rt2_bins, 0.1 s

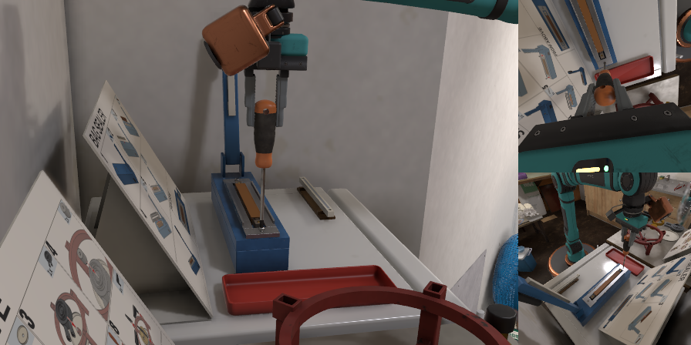R 684 -196 251, 0 0 -100, -96 28 -1, 31. Camera 975 570 429, -33 -89 -31, -94 34 2

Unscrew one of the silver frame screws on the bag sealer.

0 128 128 128 128 128 169 205
